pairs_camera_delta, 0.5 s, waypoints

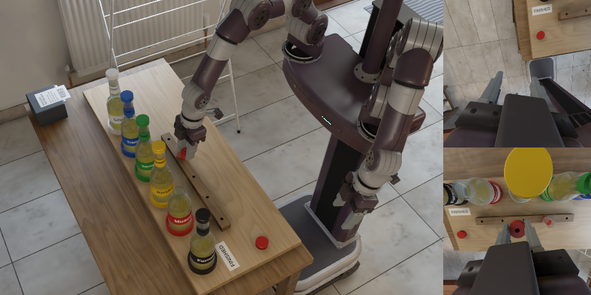R -109 12 1604, -17 71 69, -61 -62 49, 32. L 317 172 1357, -24 64 73, -17 -77 62, 60. Base. Camera 1478, 4 -64 -77

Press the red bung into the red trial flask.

R: position x=-11 y=+69 z=-97 rotation rx=+0.0 ry=-3.9 rz=-4.7 grip=-9 | L: position x=+0 y=+0 z=+0 | base forward=+0 left=+0 turn_left=+0.0
